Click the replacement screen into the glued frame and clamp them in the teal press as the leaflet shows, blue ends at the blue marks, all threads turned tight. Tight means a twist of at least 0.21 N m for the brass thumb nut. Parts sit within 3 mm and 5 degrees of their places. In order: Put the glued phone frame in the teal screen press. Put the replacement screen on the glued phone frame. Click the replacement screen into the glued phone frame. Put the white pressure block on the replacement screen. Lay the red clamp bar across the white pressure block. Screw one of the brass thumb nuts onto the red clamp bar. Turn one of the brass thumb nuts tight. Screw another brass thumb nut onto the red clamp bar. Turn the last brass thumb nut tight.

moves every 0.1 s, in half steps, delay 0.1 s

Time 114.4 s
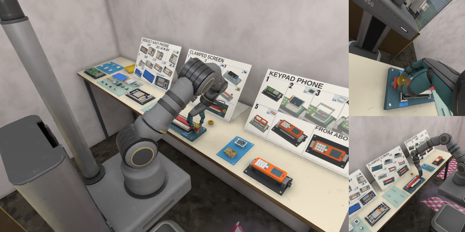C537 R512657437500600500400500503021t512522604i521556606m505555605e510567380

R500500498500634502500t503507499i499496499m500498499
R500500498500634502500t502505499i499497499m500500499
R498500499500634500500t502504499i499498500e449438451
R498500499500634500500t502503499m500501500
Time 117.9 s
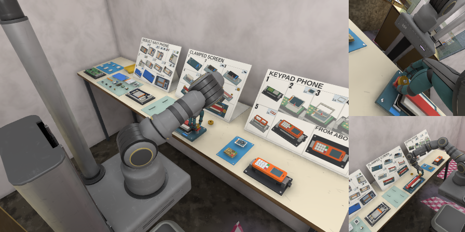C537 R512657436500600500428500431025t513520604i521556605m505559606e517582385

R500500500500490500500t500498500i500502500m500502500
R500500500500470500500t500497500i500502500m500503500
R500500500500448500500t500497500i500503500m500503500
R500500502500432500500i500504500
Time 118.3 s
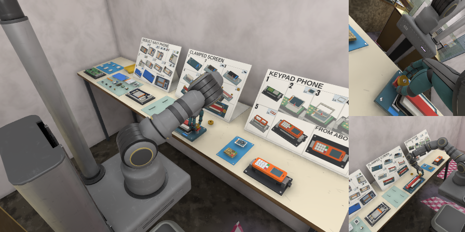C537 R512657436500600500436499423030t513517604i521559605m506562606e516583387

R502498500500424500500
R502498500500422500500
R500498500500424500500
R500500500500432500500i499500500
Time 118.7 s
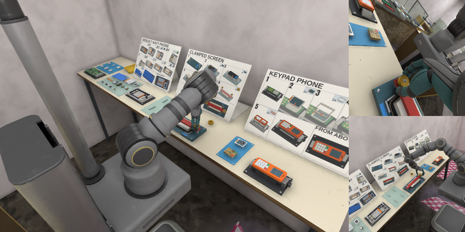C537 R512657437500600500478500402034t512516604i521562605m506563606e513581391

R500498500500448500500
R500498500
R500498500500490500500
hold
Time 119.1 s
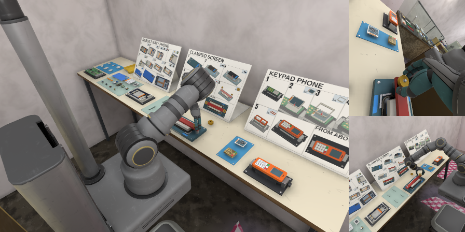C537 R512657437500600499507500400034t512516604i520562605m506563606e511580391

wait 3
R501500498
hold
R501500498
Re505506497
hold
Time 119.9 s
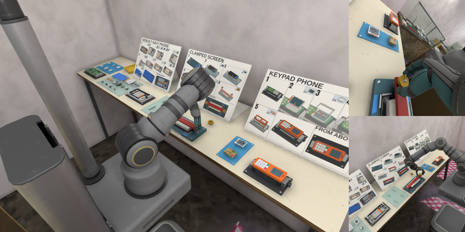C537 R512657437500600500508500400034t512516604i520562605m506563606e512580391

hold
R502500500
Rt500506500i500495500m500493499
Rt500511500i500490500m500489499
R502500500502498500500t501509499i500497500m500495499
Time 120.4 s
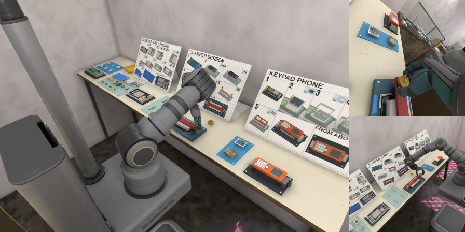C537 R512657437500600499508499400028t513519604i520560605m506559605e512580391

Rt502520494i499492498m499491497
R500500500500498500500t504532486i498486495m499485493
R500498500500502500500t504533484i498484494m499483492
R500498498500508500500t504534484i498483494m499480491
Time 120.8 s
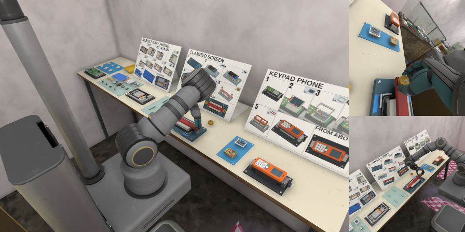C537 R512658437500600500509500400021t513523604i520556605m505558605e512580391

R500498498500518500500
R500498498500528500500
R500498498500538500500
R500498498500542500500
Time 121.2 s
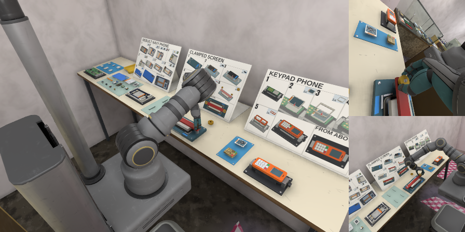C537 R512657437500600500496500400020t511524604i521555605m503557605e512581391

R500498498500544500500
R500498498500544500500t509534483
R498498499500544502500
R500498498500544502500t512534484
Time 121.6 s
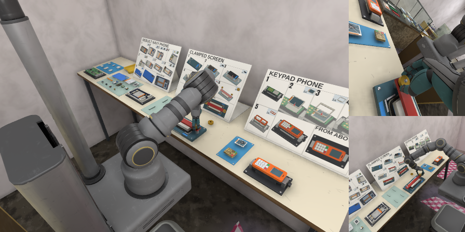C537 R512658437500600500469500405019t507524604i521555605m504556605e514583390

R500498498500544500500
R500498498500546500500t514533484m500482492
R500498498500546500500t515532485
R500498498500542500500t516531486m501483493
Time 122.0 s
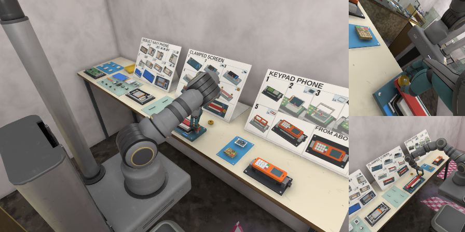C537 R512658437500600500444500417018t505524603i521554605m504556605e516583387

R500498498500536500500i496486495m501484493
R501498498500528500500t517530486
Rt518530487
Rt518529487i497486495m499485493
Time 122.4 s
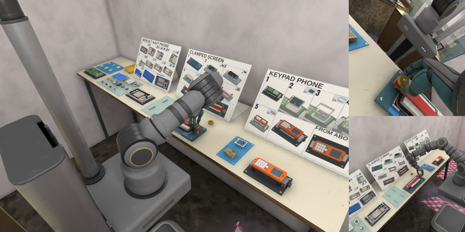C537 R512657437500600499429499430019t505524603i520555605m505556605e517583385

hold
Rt519530486
hold
Rt511516496i499493498m500492497
Rt499500500i500499500m500499500
Rt500499500i500501500m500501500
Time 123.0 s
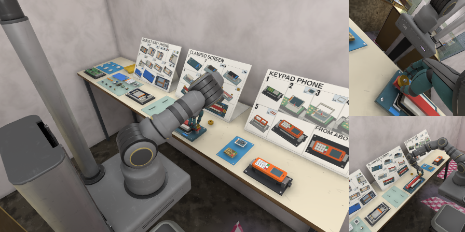C537 R512657436500600499428499430020t505523604i520555605m504556605e517583385

Rt501499500i500502500m500501500
Rt502499500i500503500m500502500
Rt502498500i500503500m500502500
Rt505490500i499509500m500509499
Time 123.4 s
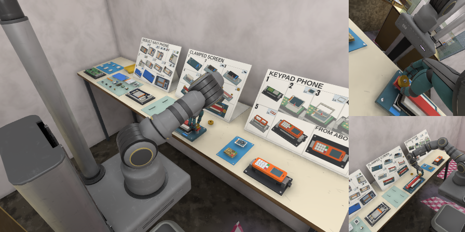C537 R512657436500600499427500431025t504521603i520558605m504559605e517583385

Rt508485500i500512500m500511500
Rt507490501i500508500m501508500
Rt504496500m501503500
Rt502501500
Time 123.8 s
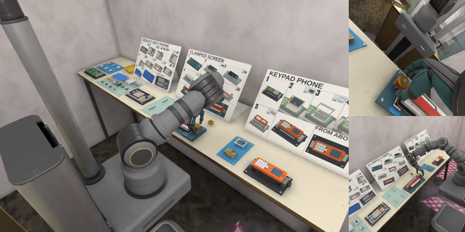C537 R512657436500600499427500431048t511509604i520568605m505569605e517583385

Rt501501500
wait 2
R500476500500496500500
R500454500500488500500
R500442500502460500500
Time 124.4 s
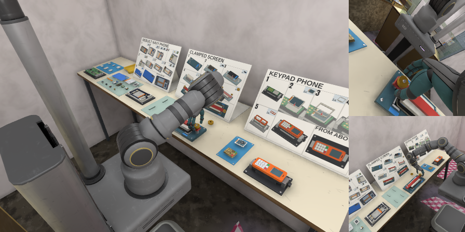C537 R512654436500600499429500429047t513509604i520569605m505569605e516581385

R500448498500430502500
R500458498500402500500
R500468500500390500500
R500474500500388500500
